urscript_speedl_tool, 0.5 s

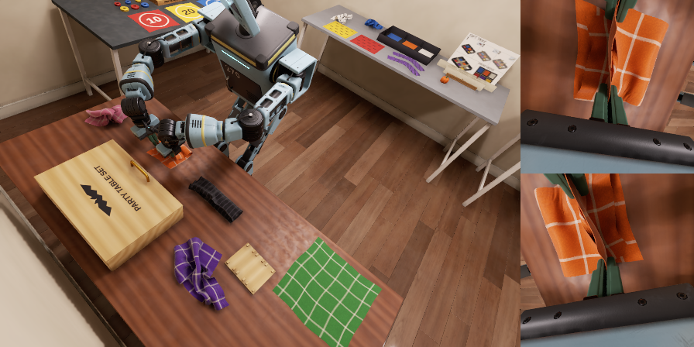R -297 964 902, 30 95 4, -63 23 -74, 2. L -208 957 841, -2 95 32, 63 -24 74, 3. Base. Camera 1005, 15 76 63, 98 -19 0

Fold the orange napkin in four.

speedl(in_tool([0.000, 0.028, 0.019, 0.11, 0.00, 0.02]), a=5) # right
rq_move(253) # right
speedl(in_tool([-0.007, -0.023, 0.019, -0.13, -0.01, -0.03]), a=5) # left
rq_move(255) # left
set_base([0.000, 0.000, 0.000])
